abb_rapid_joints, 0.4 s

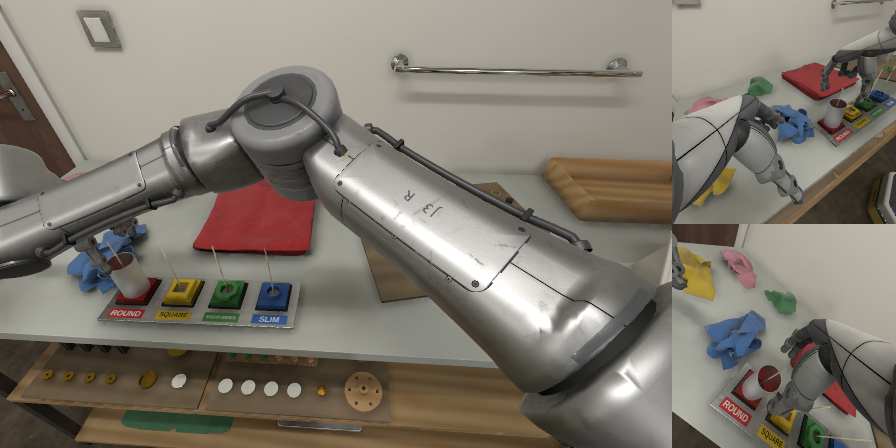R joints 108 0 -92 72 71 -80 108, 635 266 136, 0 -1 -100, 99 -16 1, 79, tips 11 4 134, 25 99 135, 7 98 136, -11 43 71. L joints 42 64 -7 71 103 -92 -14, 640 491 146, -26 -43 -87, -85 53 0, 104, tips 9 10 133, 25 -112 135, 7 -113 135, -11 -113 131. Torso joints 627. Base. Head -15 40. Camera 138 -17 536, 74 -20 -64, -26 -97 0
T_ROB_R: MoveAbsJ [107.7,-0.3,-92.0,71.6,71.0,-80.2,107.5], vmax, fine, tool0;
T_ROB_R: g_MoveTo 78.7;
T_ROB_R: Set_thumb [10.9,3.6,134.0];
T_ROB_R: Set_index [25.3,98.8,135.3];
T_ROB_R: Set_middle [6.7,98.1,135.8];
T_ROB_R: Set_ring [-10.7,43.3,71.4];
T_ROB_L: MoveAbsJ [41.6,64.1,-7.1,70.9,103.5,-92.3,-13.8], vmax, fine, tool0;
T_ROB_L: g_MoveTo 103.7;
T_ROB_L: Set_thumb [8.8,9.9,133.1];
T_ROB_L: Set_index [24.9,-112.5,134.8];
T_ROB_L: Set_middle [6.5,-112.6,135.3];
T_ROB_L: Set_ring [-11.4,-113.2,131.3];
Set_torso [627.3];
Set_base [0.0,0.0,0.0];
Set_head [-14.9,39.8];

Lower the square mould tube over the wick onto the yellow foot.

T_ROB_R: MoveAbsJ [109.7,12.5,-90.5,84.4,72.2,-80.9,105.9], vmax, fine, tool0;
T_ROB_R: g_MoveTo 79.2;
T_ROB_R: Set_thumb [10.6,4.0,134.0];
T_ROB_R: Set_index [25.2,99.1,135.3];
T_ROB_R: Set_middle [6.7,98.3,135.8];
T_ROB_R: Set_ring [-10.7,43.3,71.5];
T_ROB_L: MoveAbsJ [41.6,64.0,-7.1,70.9,103.4,-92.3,-13.8], vmax, fine, tool0;
Set_base [-0.1,-0.1,0.0];
